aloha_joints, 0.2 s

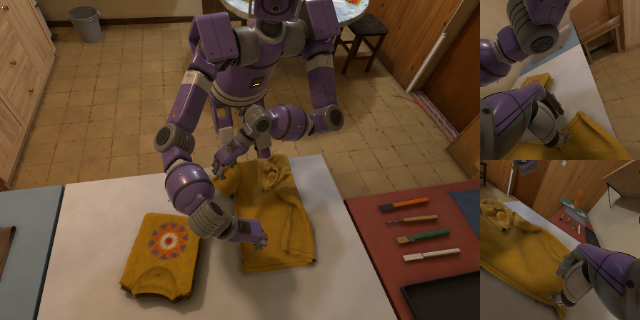R joints 76 41 -32 65 87 -85 -67, 573 -274 884, 1 4 -100, 29 96 4, 32, tips 15 23 124, 21 70 125, 4 70 125, -12 71 122. L joints 79 -4 -77 103 45 -76 15, 313 -237 893, 0 1 -100, -17 99 1, 34, tips 15 -22 124, 21 -71 125, 4 -71 125, -13 -72 122. Torso joints 421. Base. Camera 856 -467 1695, -55 28 -79, 40 92 5
[1.385, -0.073, -1.337, 1.806, 0.784, -1.328, 0.266, 0.35, 0.015, -0.022, 0.124, 0.021, -0.071, 0.125, 0.004, -0.071, 0.125, -0.013, -0.072, 0.122, 1.326, 0.720, -0.550, 1.139, 1.526, -1.481, -1.169, 0.34, 0.015, 0.023, 0.124, 0.021, 0.070, 0.125, 0.004, 0.070, 0.125, -0.012, 0.071, 0.122, 0.421, 0.000, 0.000, 0.000]

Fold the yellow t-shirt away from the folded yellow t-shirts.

[1.414, -0.101, -1.425, 1.748, 0.755, -1.243, 0.349, 0.35, 0.015, -0.022, 0.124, 0.021, -0.071, 0.125, 0.003, -0.071, 0.125, -0.013, -0.072, 0.122, 1.382, 0.665, -0.583, 0.996, 1.492, -1.482, -1.260, 0.34, 0.015, 0.023, 0.125, 0.021, 0.071, 0.126, 0.004, 0.071, 0.125, -0.012, 0.071, 0.122, 0.420, 0.000, 0.000, 0.000]
